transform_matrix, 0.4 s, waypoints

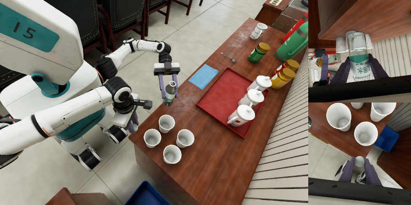R 368 120 905, 15 6 -99, 38 -92 0, 30. L 388 349 930, 71 -63 -31, 66 75 0, 54. Camera 555 -37 1513, -29 44 -85, 75 65 8
right matrix: 0.912 0.384 0.146 0.368 0.380 -0.923 0.056 0.120 0.157 0.004 -0.988 0.905; gripper: 0.030
left matrix: -0.232 0.660 0.715 0.388 0.199 0.751 -0.629 0.349 -0.952 -0.004 -0.305 0.930; gripper: 0.054

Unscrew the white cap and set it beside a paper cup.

right matrix: 0.923 0.353 0.156 0.380 0.347 -0.936 0.063 0.129 0.169 -0.004 -0.986 0.841; gripper: 0.024
left matrix: -0.266 0.511 0.818 0.420 0.152 0.860 -0.488 0.420 -0.952 -0.006 -0.306 0.900; gripper: 0.049
